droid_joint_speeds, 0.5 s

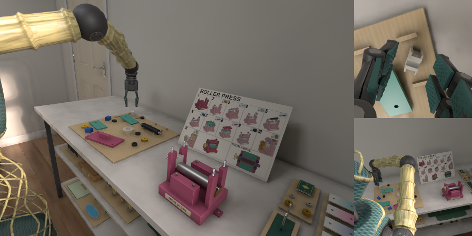R joints 108 -12 60 72 -60 -66 -15, 717 331 92, -1 -1 -100, 100 -5 -1, 49. Torso joints 617. Base. Camera 635 -856 442, 30 89 -35, 95 -29 7

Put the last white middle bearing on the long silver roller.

[-0.01, 0.00, -0.01, 0.00, 0.00, 0.01, 0.00, 0.57, 0.003, 0.000, 0.000, 0.000]
